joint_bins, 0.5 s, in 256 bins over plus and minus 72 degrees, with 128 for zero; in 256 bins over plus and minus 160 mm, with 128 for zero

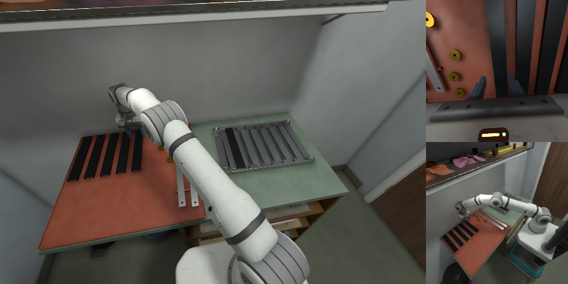R joints -30 64 46 0 70 30, 701 368 888, 0 0 -100, 0 100 0, 48. Torso joints 488. Base. Camera 3 135 1519, 67 -13 -73, -19 -98 0

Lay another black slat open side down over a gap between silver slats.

125 123 144 128 118 131 112 128 128 128 128
